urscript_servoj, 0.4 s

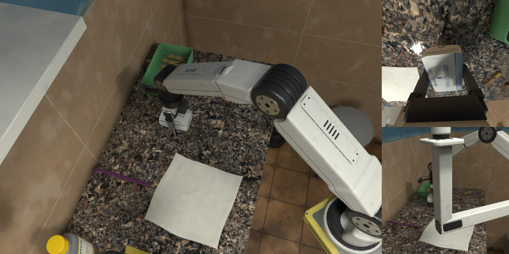R joints -23 49 77 0 54 -21, 616 220 978, 0 0 -100, 70 -71 0, 61. Camera 96 375 1834, 47 -18 -86, -47 -88 -7
servoj([-0.4089, 0.8543, 1.3489, 0.0033, 0.9386, -0.3720])
rq_move(27)

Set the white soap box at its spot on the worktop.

servoj([-0.3465, 0.6244, 1.7831, 0.0034, 0.7371, -0.4356])
rq_move(64)
